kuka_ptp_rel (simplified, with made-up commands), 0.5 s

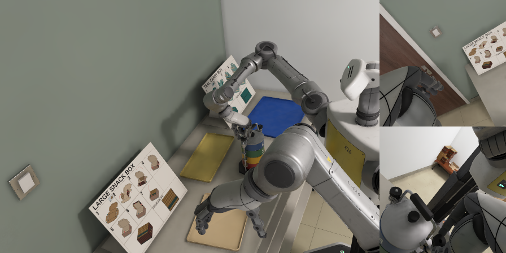R joints 61 101 -58 128 138 -94 -107, 353 -405 1020, 0 0 -100, -85 52 0, 10, tips 15 32 134, 16 68 136, 7 49 68, -11 47 60. L joints 94 76 -38 90 102 -98 14, 603 349 1393, 0 -1 -100, -87 50 0, 104, tips 9 10 133, 25 -112 135, 7 -113 135, -11 -113 131. Torso joints 704. Base. Camera 702 828 1995, -8 -82 -56, -97 20 -15

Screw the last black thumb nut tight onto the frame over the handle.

R: PTP_REL {A1 -1.28, A2 -0.48, A3 -0.62, A4 0.37, A5 -1.48, A6 1.39, A7 -0.44}
R: GRIP(0.0)
